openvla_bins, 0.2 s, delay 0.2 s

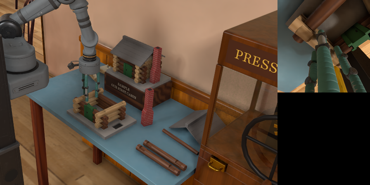R -245 14 1759, -7 87 50, 72 39 -57, 54. Base. Camera 997, 7 -86 -50

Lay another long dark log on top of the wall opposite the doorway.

128 125 126 128 128 128 107 128 128 128
